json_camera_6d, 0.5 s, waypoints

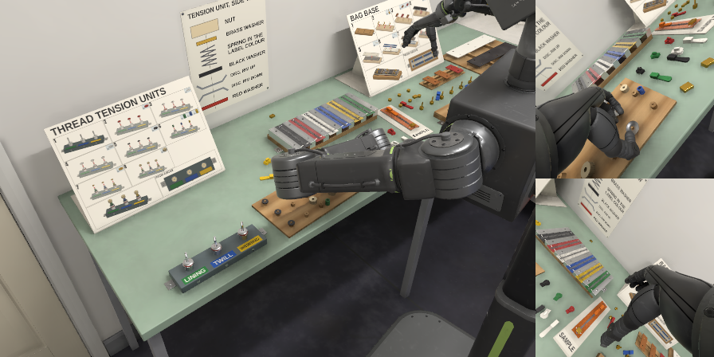R 447 -381 1395, 4 76 65, -72 -43 54, 81, tips 13 -10 103, 18 89 104, 3 90 105, -11 90 102, -24 88 86. L 274 -18 1373, 17 72 68, 37 59 -71, 20, tips 14 -17 91, 14 -62 92, 6 -36 62, -8 -34 56, -18 -33 50. Base. Camera 933, -4 -76 -65
{"right": {"position": [0.447, -0.381, 1.395], "rotation": [-0.691, 0.493, -0.529, -0.722, -0.427, 0.544], "gripper": 0.081, "thumb": [0.013, -0.010, 0.103], "index": [0.018, 0.089, 0.104], "middle": [0.003, 0.090, 0.105], "ring": [-0.011, 0.090, 0.102], "little": [-0.024, 0.088, 0.086]}, "left": {"position": [0.274, -0.018, 1.373], "rotation": [0.913, -0.372, 0.169, 0.373, 0.592, -0.715], "gripper": 0.020, "thumb": [0.014, -0.017, 0.091], "index": [0.014, -0.062, 0.092], "middle": [0.006, -0.036, 0.062], "ring": [-0.008, -0.034, 0.056], "little": [-0.018, -0.033, 0.050]}, "base": [0.000, 0.000, 0.000]}

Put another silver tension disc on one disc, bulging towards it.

{"right": {"position": [0.446, -0.381, 1.394], "rotation": [-0.690, 0.496, -0.526, -0.722, -0.428, 0.543], "gripper": 0.081, "thumb": [0.013, -0.010, 0.103], "index": [0.018, 0.089, 0.104], "middle": [0.003, 0.090, 0.105], "ring": [-0.011, 0.090, 0.102], "little": [-0.024, 0.088, 0.086]}, "left": {"position": [0.275, -0.002, 1.387], "rotation": [0.907, -0.379, 0.183, 0.388, 0.585, -0.712], "gripper": 0.019, "thumb": [0.014, -0.017, 0.091], "index": [0.014, -0.062, 0.092], "middle": [0.006, -0.036, 0.062], "ring": [-0.008, -0.034, 0.056], "little": [-0.018, -0.033, 0.050]}, "base": [0.001, 0.001, 0.000]}
